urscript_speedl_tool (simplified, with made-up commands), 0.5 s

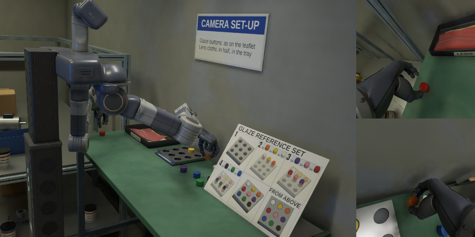R 178 572 1509, 8 100 5, 97 -6 -23, 26, tips 15 26 124, 24 67 125, 6 67 125, -10 42 58, -21 41 53. L -401 558 1863, 7 100 4, -24 6 -97, 43, tips 15 -18 125, 24 -76 126, 6 -76 126, -10 -40 66, -22 -39 60. Base. Camera 627, 2 26 97, 100 -6 0

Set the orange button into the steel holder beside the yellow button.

right: speedl(in_tool([0.083, -0.085, -0.002, 0.00, 0.00, 0.00]), a=5)
right: rq_move(225)
right: set_thumb([0.000, 0.000, 0.000])
right: set_index([0.000, 0.000, 0.000])
right: set_middle([0.000, 0.000, 0.000])
right: set_ring([0.000, 0.000, 0.000])
right: set_little([0.000, 0.000, 0.000])
left: speedl(in_tool([0.000, 0.000, 0.000, 0.00, 0.00, 0.00]), a=5)
left: rq_move(141)
left: set_thumb([0.000, 0.000, 0.000])
left: set_index([0.000, 0.000, 0.000])
left: set_middle([0.000, 0.000, 0.000])
left: set_ring([0.000, 0.000, 0.000])
left: set_little([0.000, 0.000, 0.000])
set_base([0.000, 0.000, 0.000])
